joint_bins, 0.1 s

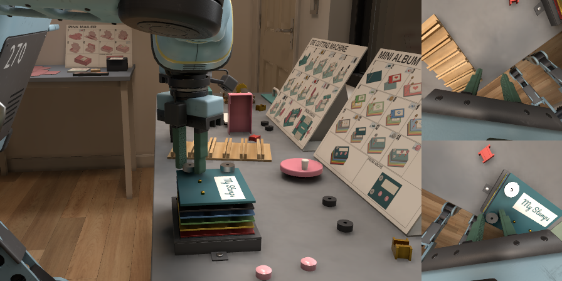R joints 114 30 -105 119 -99 77 -135, 395 -98 94, 0 0 -100, 70 -72 0, 33. L joints 119 37 -104 121 -93 78 -150, 404 132 130, 0 -1 -100, -81 -59 1, 42. Torso joints 418. Base. Camera 343 -842 348, 11 96 -27, 99 -12 0

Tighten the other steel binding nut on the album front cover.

127 128 128 128 128 128 154 5 128 128 128 128 128 128 128 98 128 128 128 128
